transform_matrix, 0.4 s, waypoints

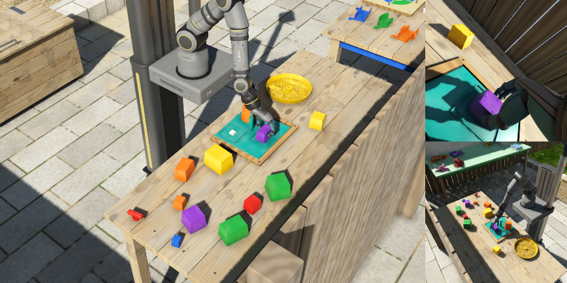R 439 -22 47, -1 2 -100, 100 0 -1, 39, tips 12 15 104, 18 66 105, 3 67 105. Base. Camera 1179 -1238 1335, -46 56 -69, 78 63 -2
matrix: 0.004 1.000 -0.008 0.439 1.000 -0.004 0.023 -0.022 0.023 -0.008 -1.000 0.047; gripper: 0.039; thumb: 0.012 0.015 0.104; index: 0.018 0.066 0.105; middle: 0.003 0.067 0.105
base: 0.000 0.000 0.000

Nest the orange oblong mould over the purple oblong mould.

matrix: 0.000 1.000 -0.008 0.439 1.000 0.000 0.023 -0.028 0.023 -0.008 -1.000 0.066; gripper: 0.046; thumb: 0.013 0.010 0.104; index: 0.018 0.068 0.105; middle: 0.003 0.069 0.105
